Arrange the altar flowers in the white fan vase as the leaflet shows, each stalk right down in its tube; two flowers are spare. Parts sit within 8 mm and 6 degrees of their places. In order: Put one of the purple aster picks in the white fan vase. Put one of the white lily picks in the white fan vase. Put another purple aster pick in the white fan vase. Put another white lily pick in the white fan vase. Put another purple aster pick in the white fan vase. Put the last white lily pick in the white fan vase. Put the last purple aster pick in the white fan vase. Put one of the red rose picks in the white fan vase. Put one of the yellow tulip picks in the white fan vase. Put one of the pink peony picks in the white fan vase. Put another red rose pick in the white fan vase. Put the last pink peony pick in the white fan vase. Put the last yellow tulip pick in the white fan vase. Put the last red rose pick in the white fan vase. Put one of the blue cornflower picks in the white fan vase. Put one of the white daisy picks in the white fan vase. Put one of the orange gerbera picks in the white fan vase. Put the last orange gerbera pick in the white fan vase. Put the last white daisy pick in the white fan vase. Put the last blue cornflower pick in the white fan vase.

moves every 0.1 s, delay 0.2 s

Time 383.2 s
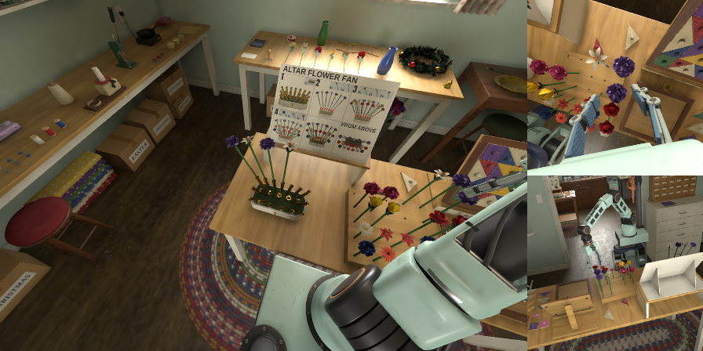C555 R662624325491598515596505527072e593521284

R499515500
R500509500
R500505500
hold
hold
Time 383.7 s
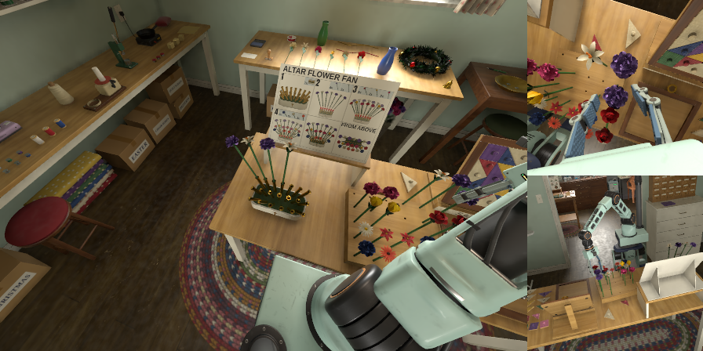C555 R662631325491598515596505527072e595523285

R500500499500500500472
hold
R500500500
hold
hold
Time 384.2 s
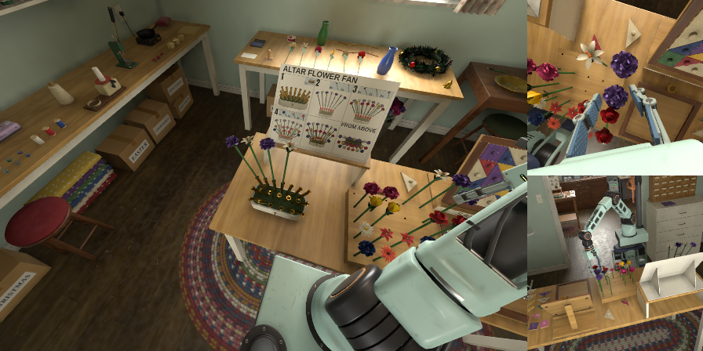C555 R662631325491598515596505527053e595523285

hold
hold
R500500500500500500490
hold
hold
hold
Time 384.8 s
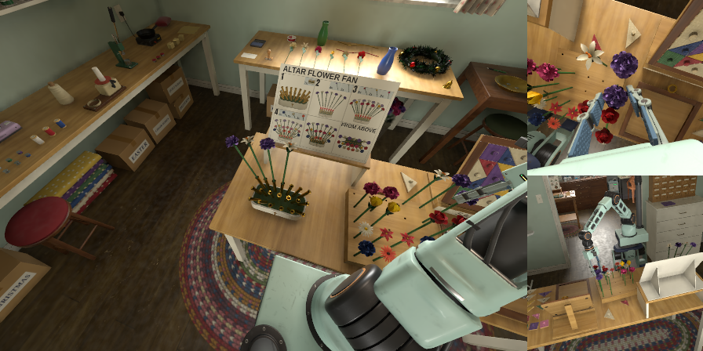C555 R662631325491598515596505527052e595523285

hold
R500498500
R500495500
R500488500
R501480500
R501469501500499500500
R502460501500498500500
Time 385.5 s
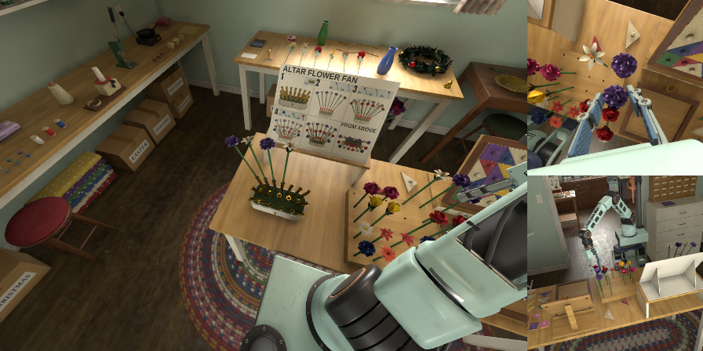C555 R662626325491598515596505527052e594521284

R501454501500498500500
R500452502500498501500
R494458505500497501500
R486467509500496501500
R474479517500496500500
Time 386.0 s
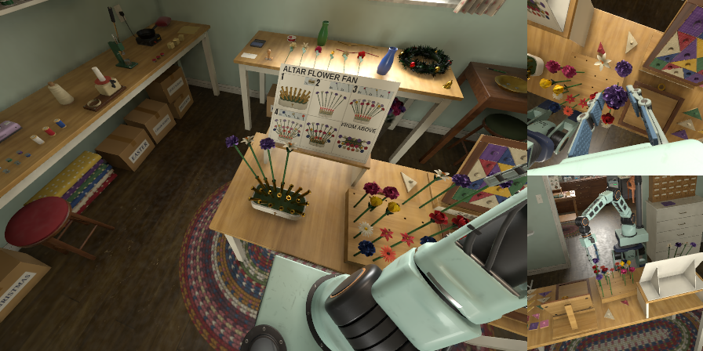C555 R661602326490598515595505531052e589516281

R464490522500496501500
R459497525500496501500
R457499526500496501500
R455500526500495501500e477491504
R455500527501495501500
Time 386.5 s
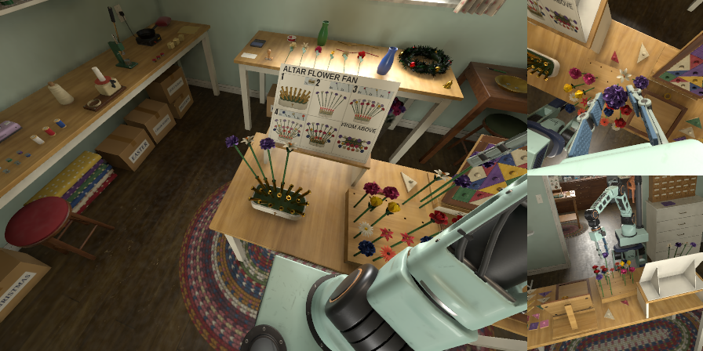C555 R642596338489598514592505538052e578510281

R456500526501496502500
R456500526500496502500
R456500526500495501500
R455500525500495501500
R454499519501496501500
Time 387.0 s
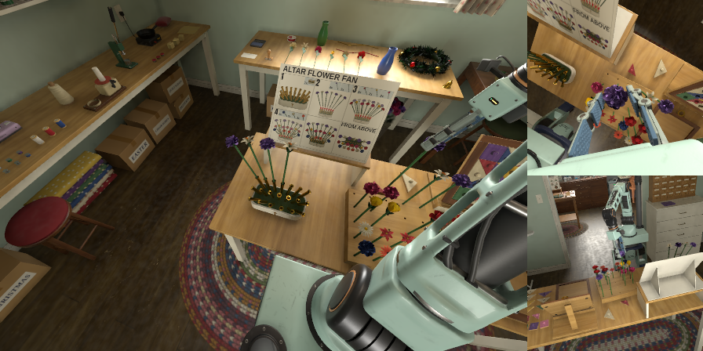C555 R617596352486598513588507546052e567506282

R453497512501496502500
R451496505501495503500
R450495500501495503500
R449495497501495503500
R448495496500495503500
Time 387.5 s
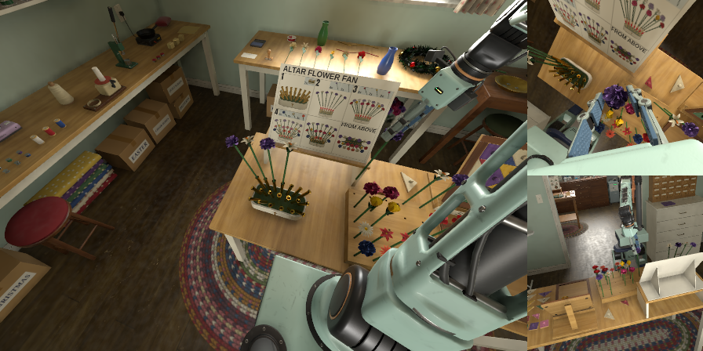C555 R590595358482597514584508554052e558502277

R449495497500496503500
R449495497501495503500
R449495496501495503500
R450496496500495503500
R451498498500496502500
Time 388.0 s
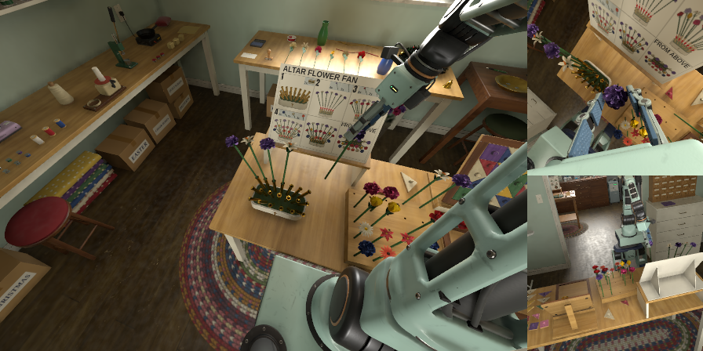C555 R564592356477596513579511561052e551499270

R456501498501496502500
R466507497501497502500
R477512499500498502500
R487513500
R496511500
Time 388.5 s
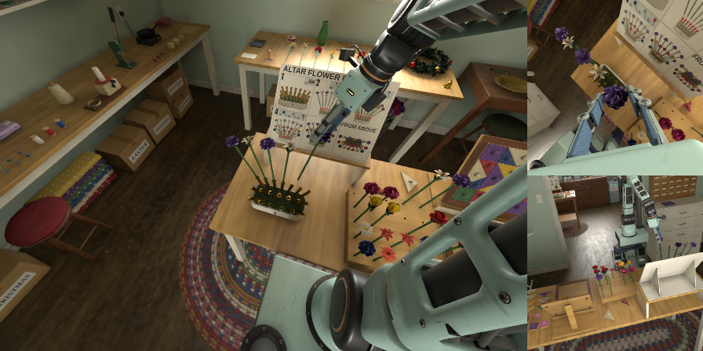C555 R540594355472595512574513566052e545497265

R499506499
R500502500
hold
hold
R500500500
hold
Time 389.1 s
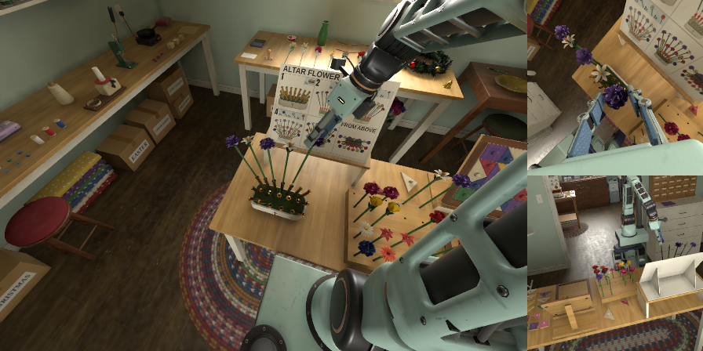C555 R539598354472595512574513566052e545497266

hold
R500501500
R500503500
R500506500
R500509500
R499511500
R498513499
R497515499
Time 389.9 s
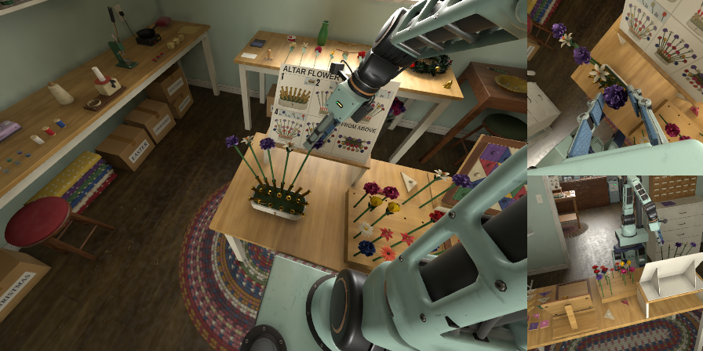C555 R539601355472595512574513566052e546498267

R497516500
R497518500
R497518500
R497516500
R498512500
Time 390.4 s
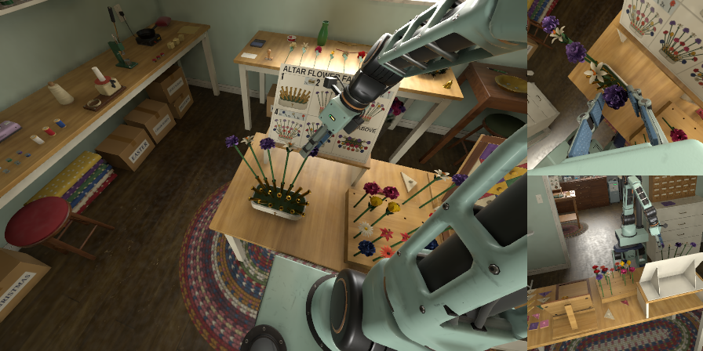C555 R537611354472595512574514566052e547499272

R499507500
R500506500
R499506500
hold
hold
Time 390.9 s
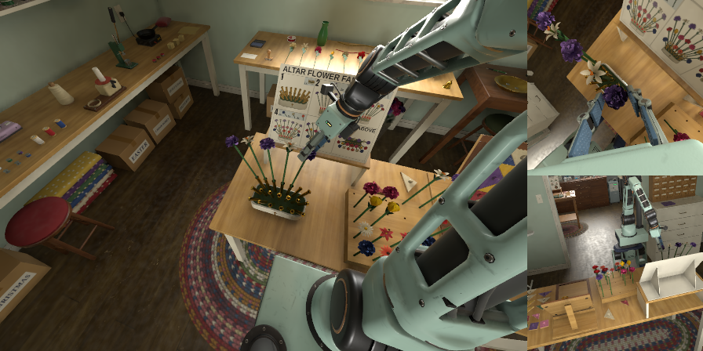C555 R537613355471595512574514566052e547499274

R499506500500500500519
hold
hold
hold
hold
hold
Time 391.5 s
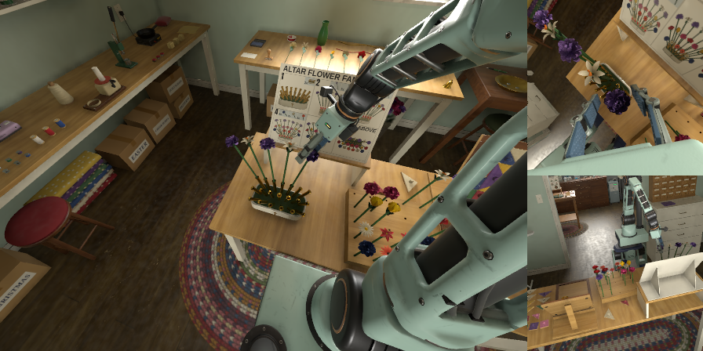C555 R537615354471595512574514566071e547499274

hold
hold
R500497500
R501492500
R503481500
R507471500
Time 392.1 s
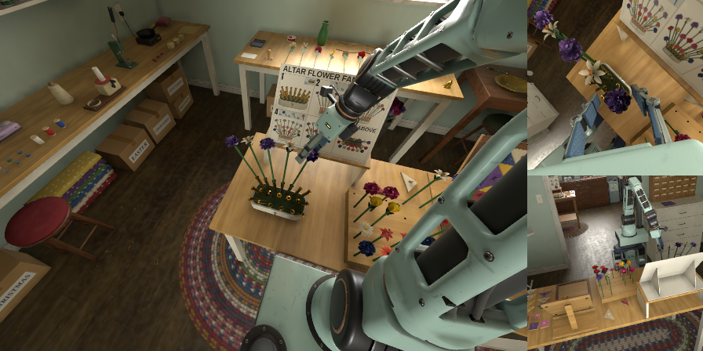C555 R537614354471595512574514566071e547499273

R512465500
R518467499500500499500
R529478498499499499500
R539491497499499499500
R547502497500499499500
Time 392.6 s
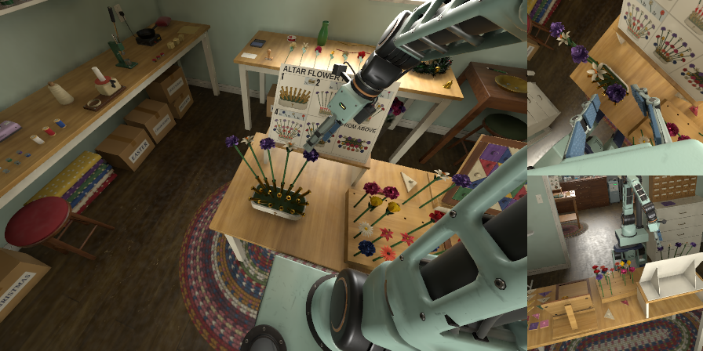C555 R544598354473595512574513566071e547498266

R550506496500499498500
R551507495500499498500
R551508496500499498500
R551508496500499498500
R551507496500499498500
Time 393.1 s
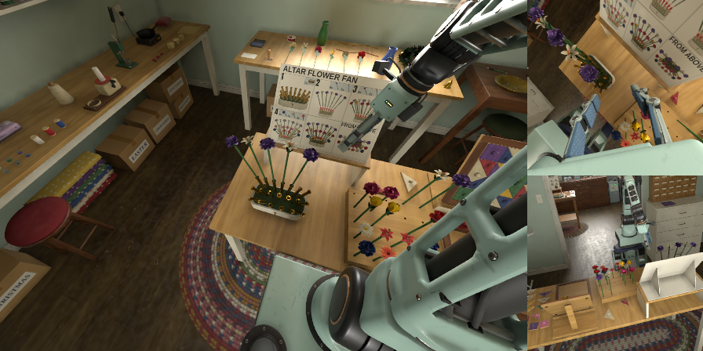C555 R570599352475596511573511568071e553499272

R552507496500500498500
R550507496500499498500
R550507495500499497500
R551507495
R551507496500500498500
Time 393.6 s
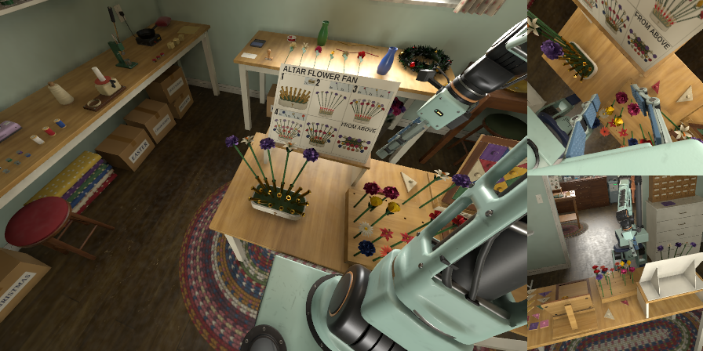C555 R599603350477597511571509569071e564504279

R552508496500499497500
R551508496
R550507496501499498500
R550507496501499497500e525519512
R549508496e525521512
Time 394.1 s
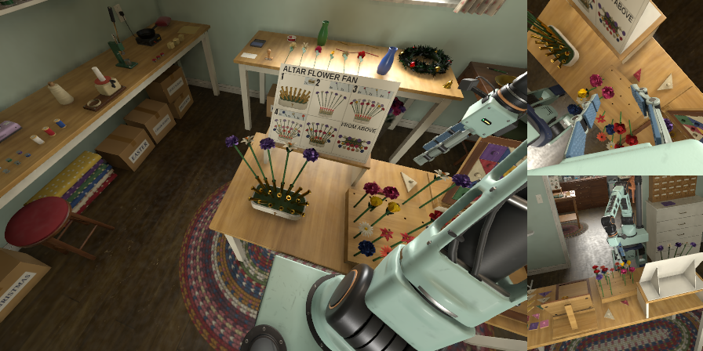C555 R627607347480597510571507570071e579513286

R541510497500500498500
R533511497500500498500
R519510498
R509508499
R502505501
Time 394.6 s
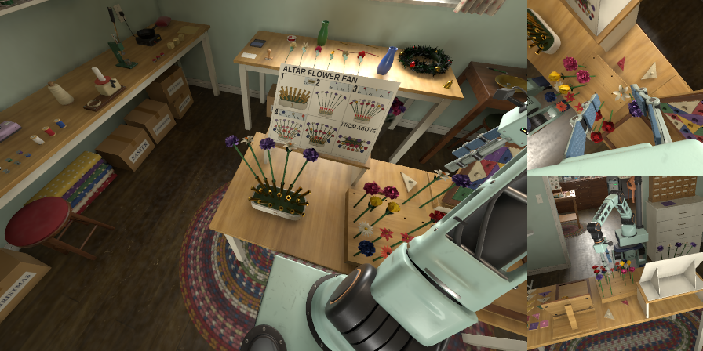C555 R649612345483598510570505571071e591523291

R500503501
hold
hold
hold
R500503500
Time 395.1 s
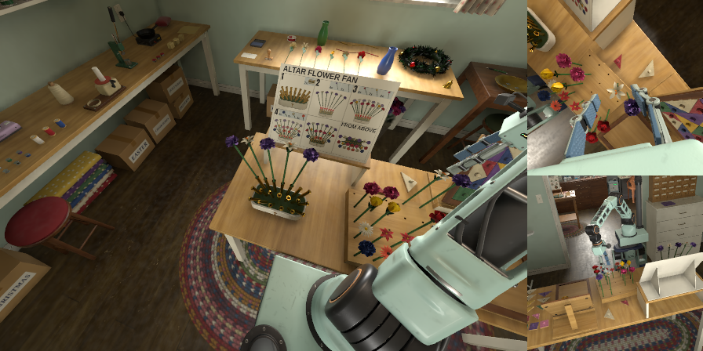C555 R651614345483598510570504571071e591523291

R500507500
R499515501
R499521501
R499524501
R499524500
R499521499
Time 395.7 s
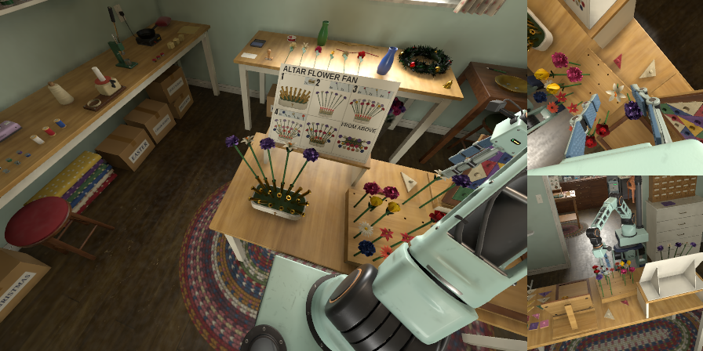C555 R650621346483598510570504571071e593526293

R500516499
R500510499
R499505500
hold
hold
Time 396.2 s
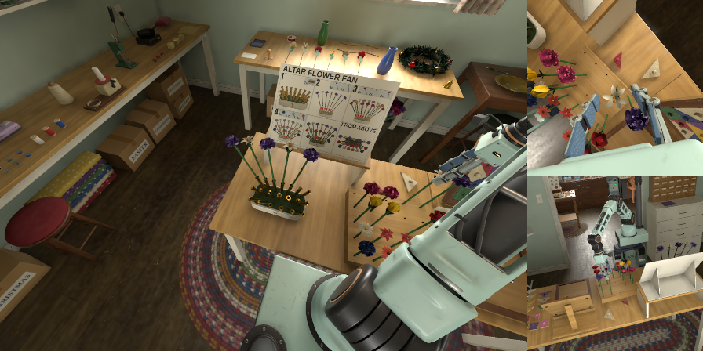C555 R650630345483598510570505571071e594528293

R500500500500500500473
hold
hold
hold
hold
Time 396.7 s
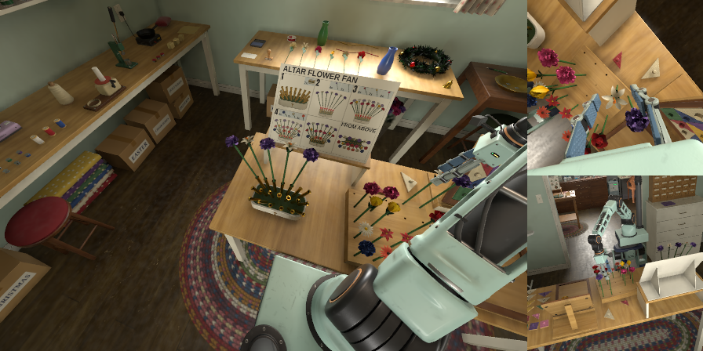C555 R650631346483598510570504571058e594528294

hold
R501500500500500500492
hold
hold
hold
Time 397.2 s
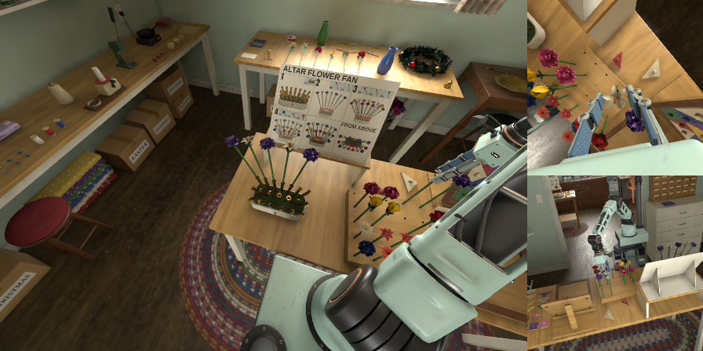C555 R650630345483598510570505571051e594528294

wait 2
R500498500
R500495500
R501486500
R501476501
R501466501
R500460502
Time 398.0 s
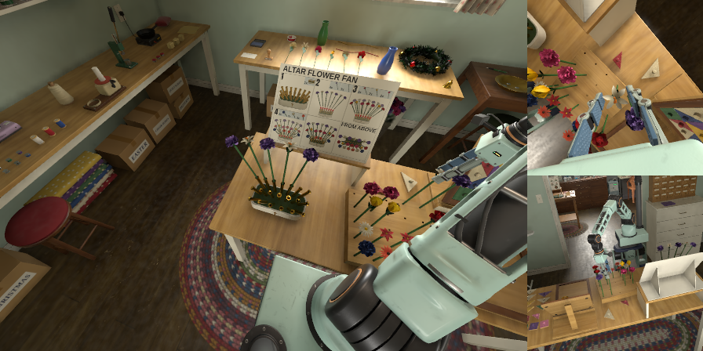C555 R650626345483598510570505571051e593526293

R496457503
R490461506
R477473512500501501500
R465485518500501502500
R457494522500501502500
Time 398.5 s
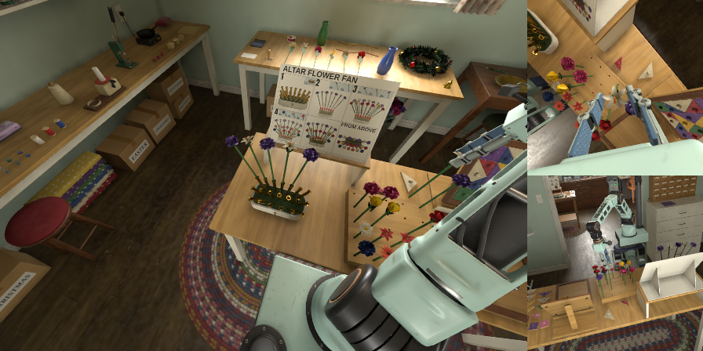C555 R647605348484598511570504571051e587520290

R454499523500501502500
R452501523500501502500e476490504
R451500522501501502500e477491504
R451498520501501503500e479490500
R452497514500500503500
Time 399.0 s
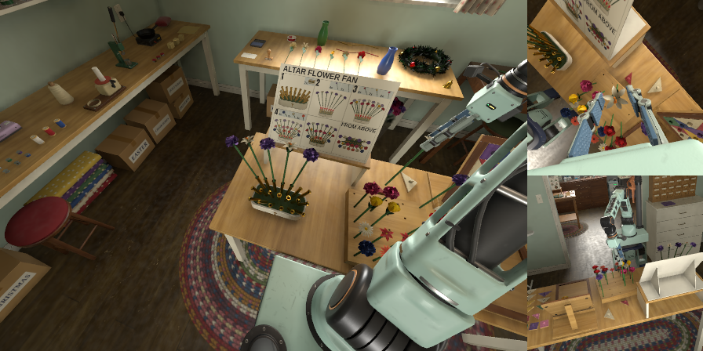C555 R622603360481597512572506569051e574513291

R452495503501501505500
R451492493501501506500
R451488485502501507500
R451488481501501507500
R451488479501501507500
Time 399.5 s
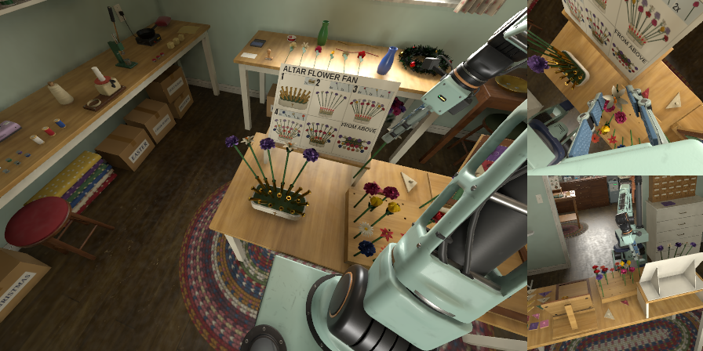C555 R595600362474595514572510568051e563505284

R452489480501501507500
R453492481501500508500
R456495482500500507500
R464502487500500505500
R474509492500500504500
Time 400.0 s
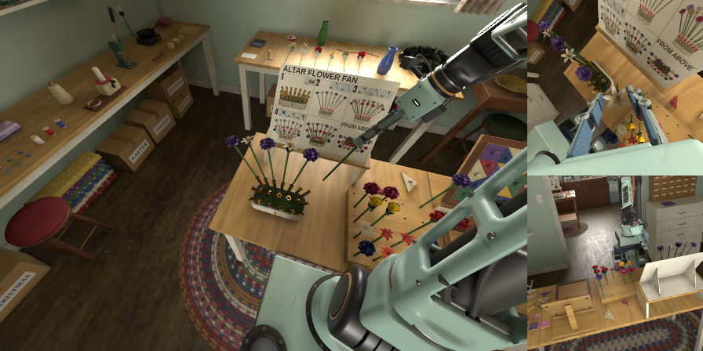C555 R568595351462591518572517567051e552498268

R485511496
R493510499500500501500
R497506500
R499503500
hold
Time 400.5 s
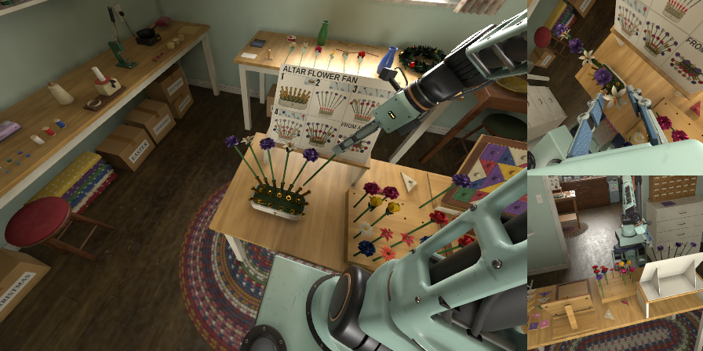C555 R558600348458589518571520567051e551498266

hold
hold
R500501500
R500503500
R499507500
R498509500500500499500
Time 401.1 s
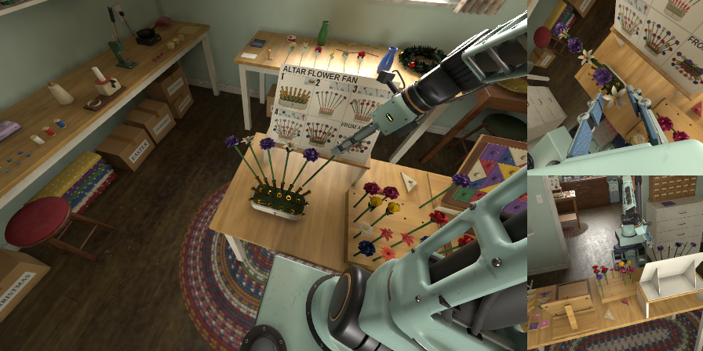C555 R558601348458589518572520567051e551498267

R496510501
R496512501
R496514500
R495516501
R494518501
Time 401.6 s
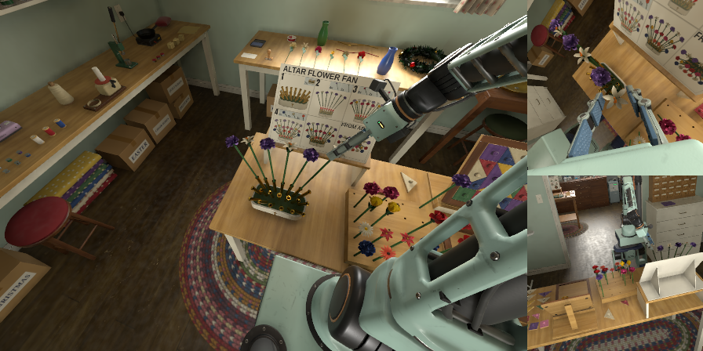C555 R556607348459589518572520567051e551499269

R494518501
R495515501
R496512500
R498508500
R499505500
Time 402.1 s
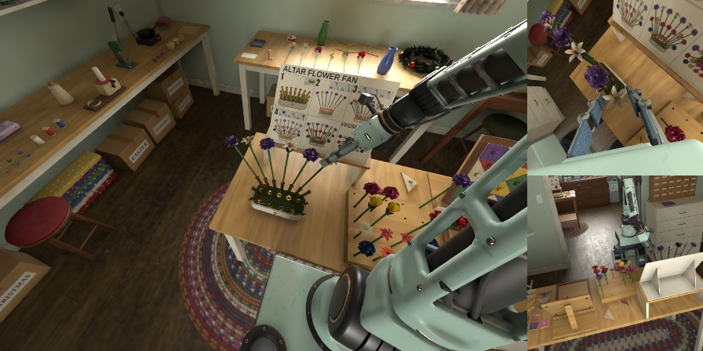C555 R553615349459589518572519567051e553500273

R498505501
hold
hold
hold
R498506500500500500518
hold
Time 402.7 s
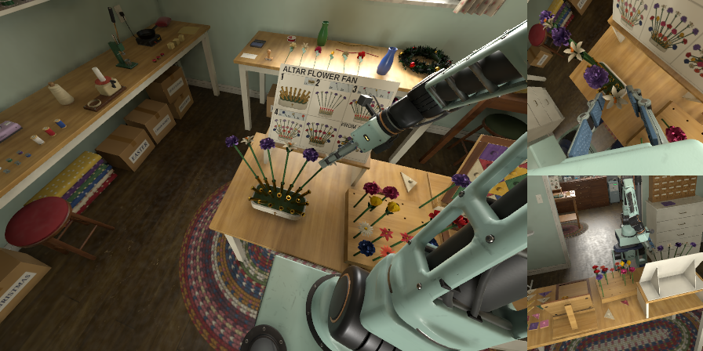C555 R553615349459589518572520567051e553500273

R498503501
hold
hold
hold
hold
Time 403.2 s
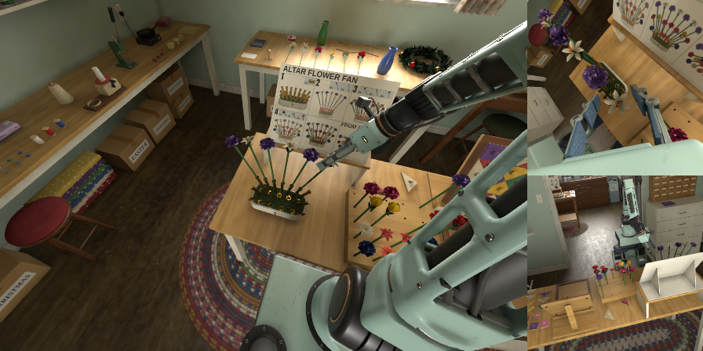C555 R553617349459589518572520567069e553500274

hold
R501497500
R503492500
R507481499
R511471498
R518467498499502499500
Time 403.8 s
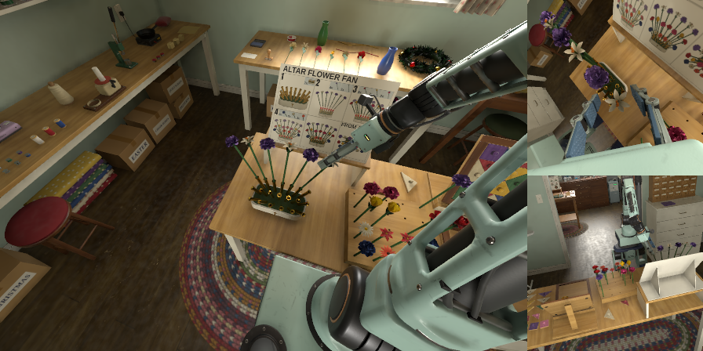C555 R554612349459589518572520567069e553499271

R526469498498505499503
R537480497497510499500
R545493497497513498500
R551502497496516497500
R553507497496517497500
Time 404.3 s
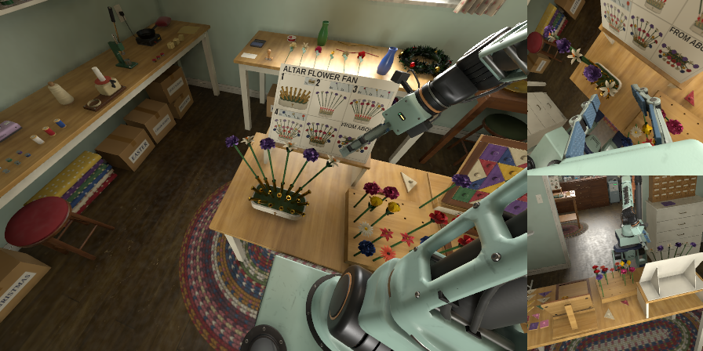C555 R571599347464591520581520556072e553498267

R555508497496518497500
R555507497496518496500
R554507497496518496500
R554507496496518496500
R555507496496518496500
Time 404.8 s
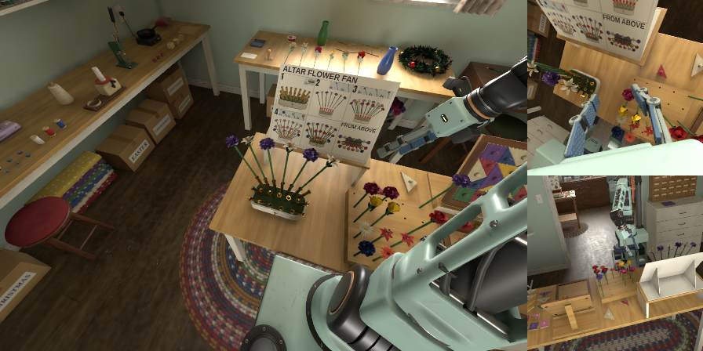C555 R601603346476594523595518524072e561501273

R554507496496518496500
R553507497496518496500
R553507497496518496500
R555508496496518496500
R554508497496517496500
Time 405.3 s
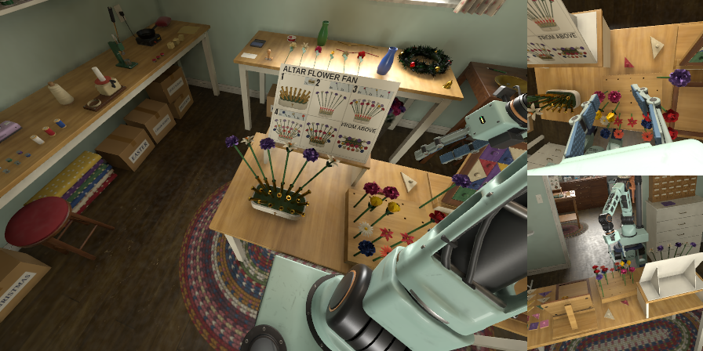C555 R631607344490597521599513489072e571507282

R553507497496517496500
R551507496496517496500
R546509497497515496500e518521518
R537511498498512497500
R521510499499508498500
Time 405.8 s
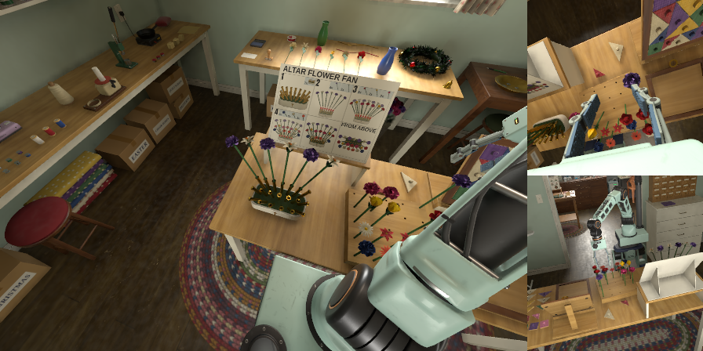C555 R660611341501599515590505458072e584519292

R510508499499504498500
R503505500
R500503501
hold
hold
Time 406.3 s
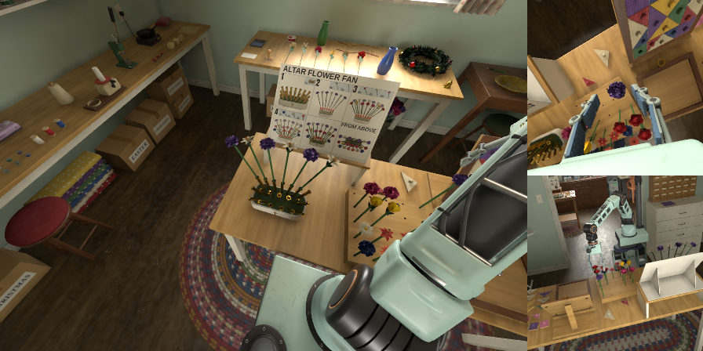C555 R666615341504599513587503451072e587523295

hold
R500503500
R500507500
R499515499
R499521499
R500524499
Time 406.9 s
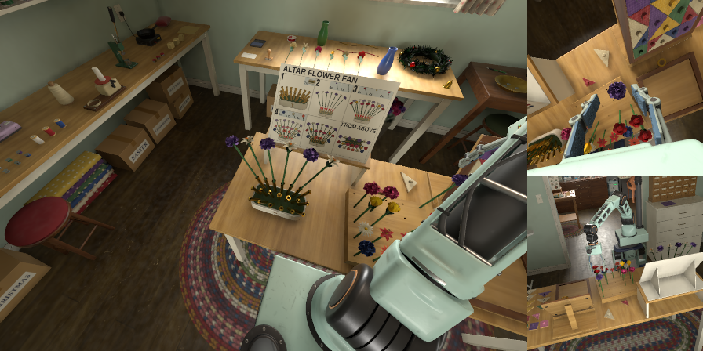C555 R666616341504599513587503451072e587523295

R500524499
R500520499
R499515499
R499509500
R500505500
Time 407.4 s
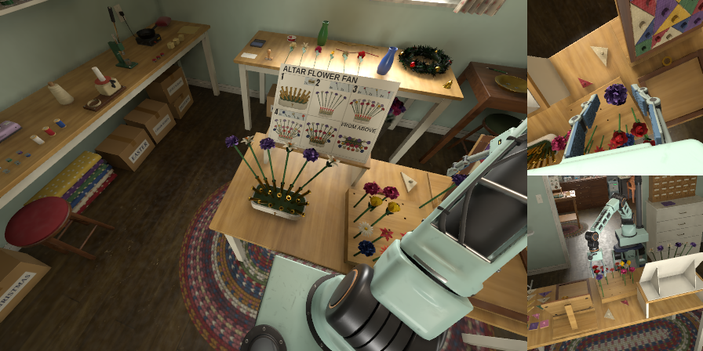C555 R666629341504599513587503451072e590526297

hold
hold
R500500500500500500472
hold
hold
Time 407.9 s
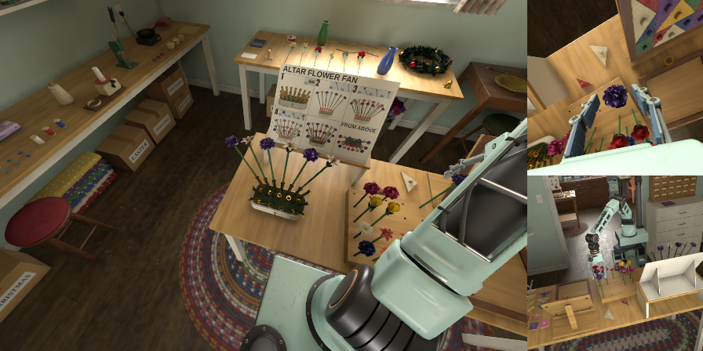C555 R666631341504599513587503451072e590527297

hold
hold
hold
R500500500500500500493
hold
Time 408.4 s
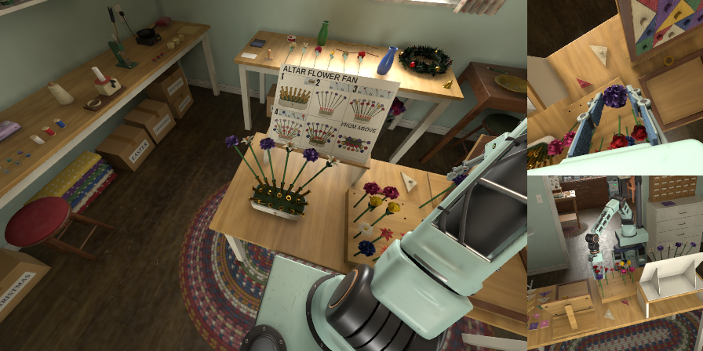C555 R666631341504599513587503451050e590527297

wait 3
R500498500
R500495500
R500487501
R500479501500499500500
R501468501500497500500
R500460501500496500500
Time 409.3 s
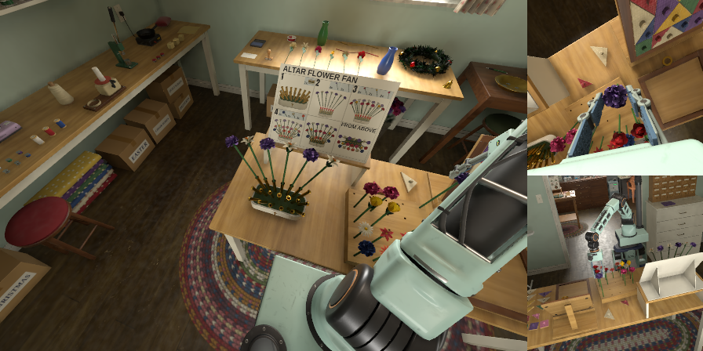C555 R666626341504599513587502451050e589525296

R497457502501494501500
R491461505501492501500
R479472511501489502500
R465484516501486502500
R457494519501485502500
